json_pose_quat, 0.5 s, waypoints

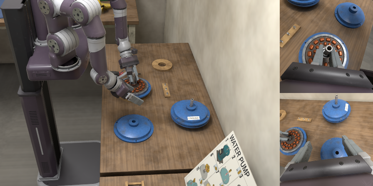R 358 -245 168, 67 25 -70, 35 -94 0, 94. L 371 2 83, 24 -64 -72, -94 -34 -1, 22. Base. Camera 261 -1403 1080, 8 79 -61, 100 -9 2
{"right": {"position": [0.358, -0.245, 0.168], "rotation": [0.068, -0.907, -0.162, -0.383], "gripper": 0.094}, "left": {"position": [0.371, 0.002, 0.083], "rotation": [0.209, 0.760, -0.533, 0.307], "gripper": 0.022}, "base": [0.000, 0.000, 0.000]}

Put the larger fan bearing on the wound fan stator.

{"right": {"position": [0.349, -0.264, 0.141], "rotation": [0.055, -0.923, -0.141, -0.354], "gripper": 0.070}, "left": {"position": [0.366, 0.022, 0.106], "rotation": [0.206, 0.761, -0.533, 0.307]}}
